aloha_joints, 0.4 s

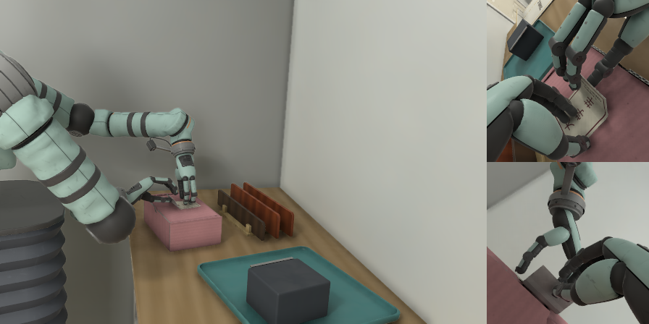R joints 40 8 -84 85 -21 -117 137, 444 43 950, 87 -9 -48, 48 -3 88, 11, tips 14 36 105, 18 59 105, 2 60 105. L joints 53 29 -45 76 104 -86 -27, 497 60 939, 4 8 -100, 5 100 8, 27, tips 13 -19 105, 18 -58 105, 3 -60 105. Torso joints 340. Base. Camera -22 -1098 1371, 50 83 -25, 86 -50 5
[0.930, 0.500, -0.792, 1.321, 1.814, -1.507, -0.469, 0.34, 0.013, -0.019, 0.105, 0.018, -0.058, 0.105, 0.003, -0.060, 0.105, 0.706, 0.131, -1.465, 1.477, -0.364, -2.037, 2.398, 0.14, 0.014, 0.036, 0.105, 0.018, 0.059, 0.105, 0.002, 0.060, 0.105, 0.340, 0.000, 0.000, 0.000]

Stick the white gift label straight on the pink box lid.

[0.924, 0.496, -0.797, 1.315, 1.797, -1.500, -0.474, 0.38, 0.013, -0.019, 0.105, 0.018, -0.065, 0.106, 0.003, -0.060, 0.105, 0.703, 0.130, -1.464, 1.484, -0.365, -2.041, 2.395, 0.17, 0.014, 0.035, 0.104, 0.018, 0.061, 0.105, 0.002, 0.062, 0.105, 0.340, 0.000, 0.000, 0.000]
